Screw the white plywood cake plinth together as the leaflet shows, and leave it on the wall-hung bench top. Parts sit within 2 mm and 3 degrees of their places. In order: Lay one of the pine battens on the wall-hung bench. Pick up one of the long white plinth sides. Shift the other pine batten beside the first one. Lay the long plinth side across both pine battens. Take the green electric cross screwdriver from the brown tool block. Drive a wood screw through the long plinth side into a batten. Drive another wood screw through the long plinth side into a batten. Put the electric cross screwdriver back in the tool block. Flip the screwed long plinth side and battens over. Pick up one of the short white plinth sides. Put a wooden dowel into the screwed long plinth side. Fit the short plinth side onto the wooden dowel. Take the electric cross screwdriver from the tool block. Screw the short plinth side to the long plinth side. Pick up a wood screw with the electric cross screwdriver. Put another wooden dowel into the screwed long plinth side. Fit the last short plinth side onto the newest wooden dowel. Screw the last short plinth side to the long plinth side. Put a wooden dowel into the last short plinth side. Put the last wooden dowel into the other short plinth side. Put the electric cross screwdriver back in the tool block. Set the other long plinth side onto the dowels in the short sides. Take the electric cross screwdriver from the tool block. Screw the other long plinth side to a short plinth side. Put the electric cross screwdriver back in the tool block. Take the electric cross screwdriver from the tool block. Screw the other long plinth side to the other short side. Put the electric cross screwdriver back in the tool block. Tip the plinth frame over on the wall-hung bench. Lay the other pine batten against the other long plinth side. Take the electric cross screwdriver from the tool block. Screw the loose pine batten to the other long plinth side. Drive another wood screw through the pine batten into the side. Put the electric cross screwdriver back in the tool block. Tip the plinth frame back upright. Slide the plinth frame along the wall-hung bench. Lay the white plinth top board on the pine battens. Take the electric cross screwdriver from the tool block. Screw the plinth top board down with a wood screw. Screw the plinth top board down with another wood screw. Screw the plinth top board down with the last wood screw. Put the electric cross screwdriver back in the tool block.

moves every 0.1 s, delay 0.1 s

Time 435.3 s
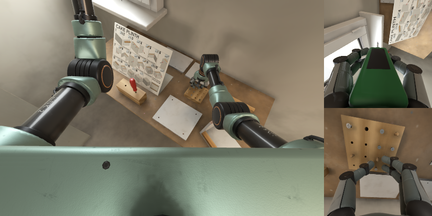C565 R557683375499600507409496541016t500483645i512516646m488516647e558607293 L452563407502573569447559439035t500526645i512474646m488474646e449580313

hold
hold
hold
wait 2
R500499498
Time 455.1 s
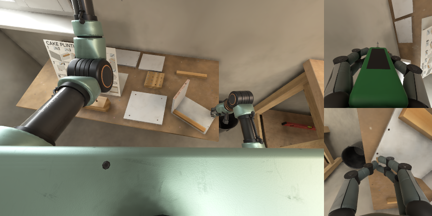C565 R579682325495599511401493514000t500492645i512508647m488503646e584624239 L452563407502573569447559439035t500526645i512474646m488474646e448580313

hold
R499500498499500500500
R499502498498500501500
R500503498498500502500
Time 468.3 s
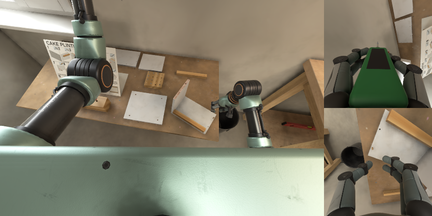C565 R577665328490599509402489514021t500479646i512518647m488518647e589622244 L452563407502573569447559439035t500526645i512474646m488474646e449580314

R514453513504500501500
R513454513504500501500
R512453513504500501500
R512453512504500500500
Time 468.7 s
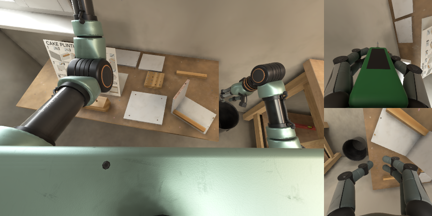C565 R582646334489598515402487513020t500481645i512518647m488518647e602615251 L452563407502573569447559439035t500526645i512474646m488474646e448580313

R512457511503500500500
R511461510503500501500
R509468508503500501500
R507474506
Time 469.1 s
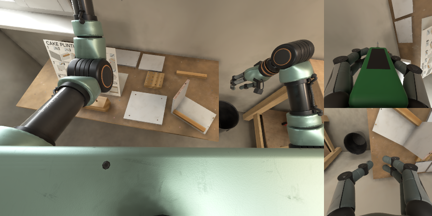C565 R588627339489597520402486513020t500481645i512518647m488518647e612605258 L452563407502573569447559439035t500526645i512474646m488474646e448580313

R505481504502500500500
R502488502
R500493500
hold
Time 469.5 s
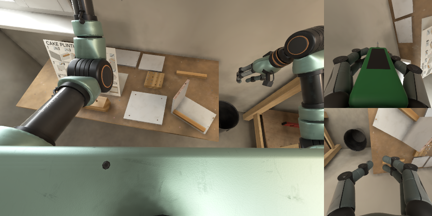C565 R590620342488597522402485512020t500481645i512518647m488518647e615601261 L452563407502573569447559439035t500526645i512474646m488474646e448580313

hold
hold
hold
R500499498
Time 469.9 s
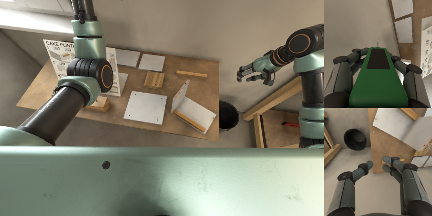C565 R590619342488597522402485512020t500481645i512518647m488518647e615601261 L452563407502573569447559439035t500526645i512474646m488474646e448580313

B501500502
B506501511
B513503524
B520504537
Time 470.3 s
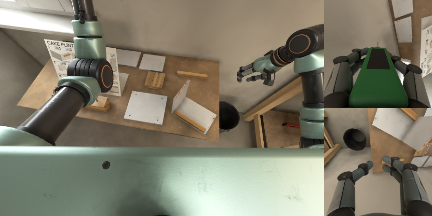C565 R590619342488597522402485512020t500481645i512518647m488518647e615601262 L452563407502573569447559439035t500526645i512474646m488474646e448580314

B525505548
B531507559
B536509568
B539509573
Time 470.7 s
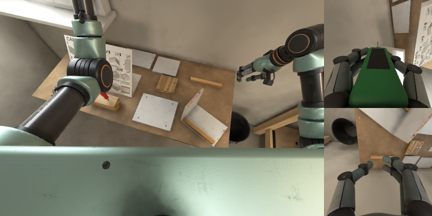C565 R590619342488597522402485512020t500481645i512518647m488518647e614601262 L452563407502573569447559439035t500526645i512474646m488474646e448579314

B540510577
B540510578
B539510576
B536509570
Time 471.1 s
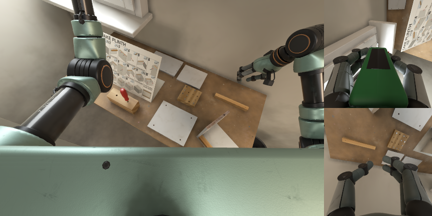C565 R590619342488597522402485512020t500481645i512518647m488518647e615601261 L452563407502573569447559439035t500526645i512474646m488474646e448580313

B532508563
B528506554
B523505543
B517504533
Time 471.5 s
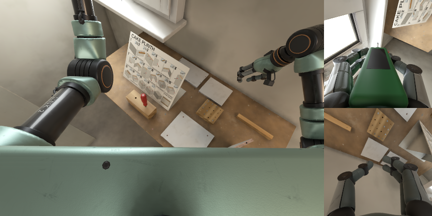C565 R590619341489597522402486512020t500481645i512518647m488518647e615600263 L452563406503573568447559439035t500526645i512474646m488474646e447580313

B509502518
hold
hold
hold
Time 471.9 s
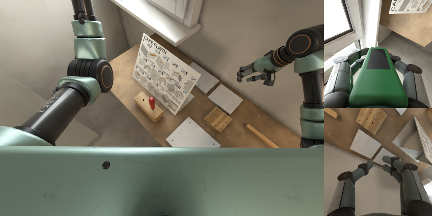C565 R590619341489597522402486512020t500481645i512518647m488518647e616600260 L452563406503573568447559439035t500526645i512474646m488474646e449580312

L500498498
hold
hold
hold
